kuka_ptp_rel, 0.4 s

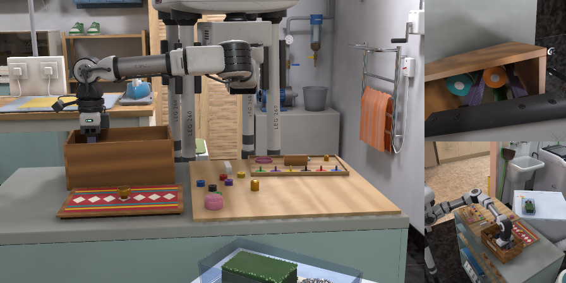R joints 16 104 94 91 76 85 -10, 495 -490 48, -1 -1 -100, -99 12 1, 46. Torso joints 560. Base. Camera 1835 -526 390, -94 25 -23, 26 97 -2

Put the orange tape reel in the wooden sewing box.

PTP_REL {A1 0.07, A2 -0.51, A3 0.57, A4 0.18, A5 0.52, A6 -0.59, A7 -0.14}
GRIP(55.9)
